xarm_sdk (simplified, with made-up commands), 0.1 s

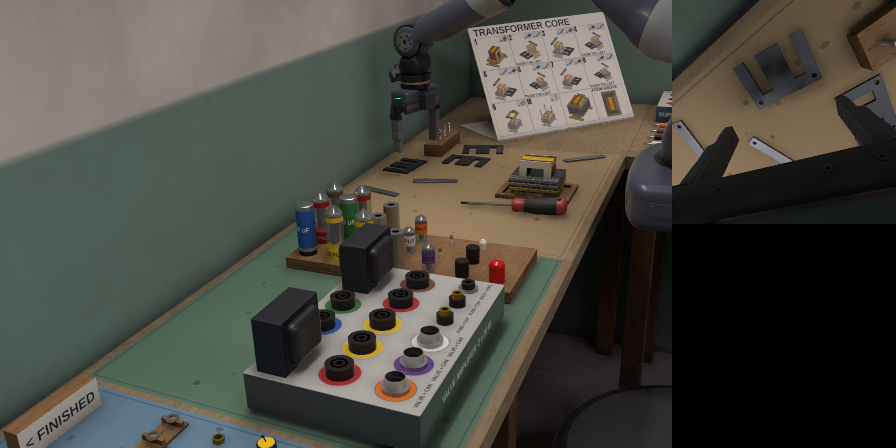R 647 -92 870, 0 0 -100, -32 -95 0, 110. Base. Camera 28 1426 1329, 45 -81 -37, -89 -46 -7
arm.set_servo_cartesian([647.4, -92.5, 869.7, -179.7, 0.1, -18.6])
arm.set_gripper_position(850)
base.move(0.0, 0.0, 0.0)

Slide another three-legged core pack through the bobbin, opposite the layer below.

arm.set_servo_cartesian([684.2, -106.1, 859.7, -179.5, -0.3, -9.0])
base.move(0.0, 0.1, 0.0)
